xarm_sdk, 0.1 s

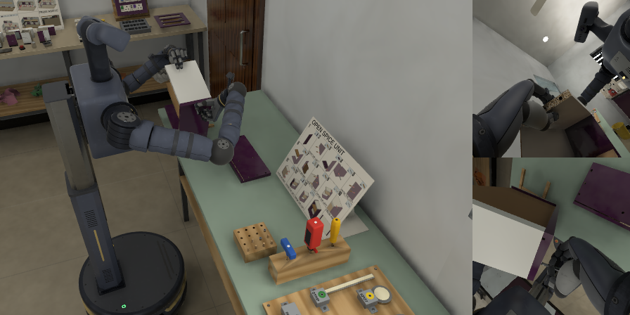R 390 16 1117, -91 39 -16, 28 27 -92, 0, tips 17 35 106, 19 51 107, 6 44 65, -10 43 58, -22 41 52. L 395 230 1209, -3 -93 -37, 2 37 -93, 9, tips 14 -33 124, 23 -57 125, 6 -57 125, -10 -43 56, -22 -42 51. Base. Camera -46 -1446 2086, 31 72 -63, 92 -39 1
right.set_servo_cartesian([390.3, 16.2, 1117.0, -100.1, -20.6, 70.5])
right.set_gripper_position(0)
right.move_thumb(17.2, 35.3, 105.9)
right.move_index(19.2, 51.3, 107.3)
right.move_middle(6.3, 44.2, 64.6)
right.move_ring(-10.0, 42.6, 57.7)
right.move_little(-22.0, 40.7, 52.0)
left.set_servo_cartesian([395.2, 229.7, 1209.5, -112.0, 0.3, 177.8])
left.set_gripper_position(80)
left.move_thumb(14.5, -33.0, 123.8)
left.move_index(22.9, -57.2, 125.2)
left.move_middle(6.3, -57.1, 124.9)
left.move_ring(-10.5, -43.0, 55.7)
left.move_little(-22.0, -41.8, 50.7)
base.move(0.0, 0.0, 0.0)

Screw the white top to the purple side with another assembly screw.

right.set_servo_cartesian([390.4, 18.5, 1117.9, -100.1, -20.7, 70.5])
right.move_thumb(17.6, 38.4, 104.9)
right.move_index(20.1, 46.9, 104.5)
right.move_middle(6.3, 44.3, 65.0)
right.move_ring(-10.0, 42.7, 57.7)
right.move_little(-21.7, 40.7, 51.9)
left.set_servo_cartesian([394.6, 228.9, 1209.6, -112.0, 0.4, 177.7])
left.set_gripper_position(0)
left.move_thumb(19.9, -78.8, 96.8)
left.move_index(18.3, -28.9, 109.4)
left.move_middle(4.4, -33.2, 110.1)
left.move_ring(-10.7, -43.3, 55.6)
left.move_little(-21.5, -41.8, 50.6)
